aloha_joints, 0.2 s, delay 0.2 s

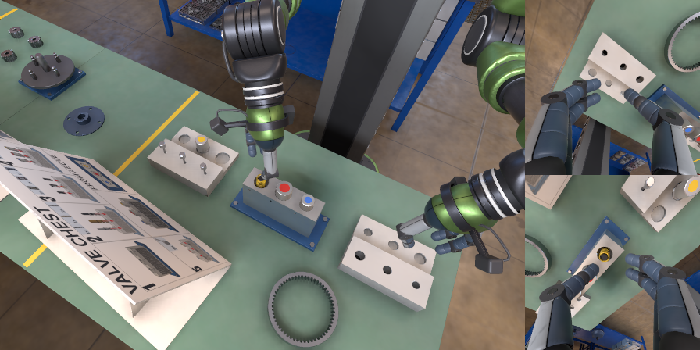R joints -18 7 102 18 -74 153, 526 -43 998, -2 -1 -100, -70 -71 2, 37, tips 0 -28 146, 12 26 147, -12 26 147. L joints 13 8 102 36 -95 115, 527 266 1002, -1 3 -100, 51 -86 -3, 33, tips 0 25 146, 12 -24 147, -12 -24 147. Torso joints 775. Base. Camera 832 112 1490, -48 -24 -84, -50 87 4
[0.235, 0.132, 1.778, 0.632, -1.654, 2.003, 0.26, 0.000, 0.025, 0.146, 0.012, -0.024, 0.147, -0.012, -0.024, 0.147, -0.314, 0.120, 1.777, 0.307, -1.292, 2.672, 0.29, 0.000, -0.028, 0.146, 0.012, 0.026, 0.147, -0.012, 0.026, 0.147, 0.775, 0.000, 0.000, 0.000]

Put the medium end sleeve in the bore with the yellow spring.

[0.234, 0.132, 1.777, 0.631, -1.654, 2.003, 0.26, 0.000, 0.026, 0.146, 0.012, -0.025, 0.147, -0.012, -0.024, 0.147, -0.045, -0.011, 1.806, 0.453, -1.302, 2.384, 0.29, 0.000, -0.027, 0.146, 0.012, 0.026, 0.147, -0.012, 0.025, 0.146, 0.775, 0.000, 0.000, 0.000]
